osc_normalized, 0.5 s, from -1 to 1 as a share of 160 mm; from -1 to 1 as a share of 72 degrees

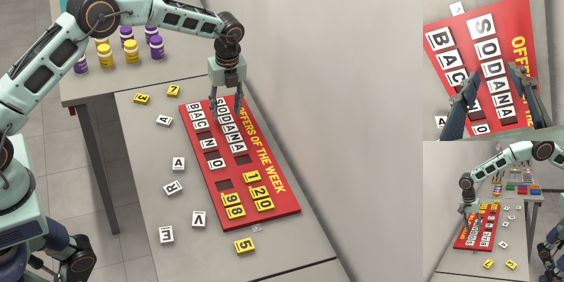R 654 123 65, 0 -1 -100, 99 -13 1, 56. Base. Camera 208 -770 1007, 28 62 -73, 91 -41 0

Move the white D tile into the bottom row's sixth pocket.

[0.005, 0.006, -0.049, 0.000, 0.000, 0.000, 0.19, 0.000, 0.000, 0.000]
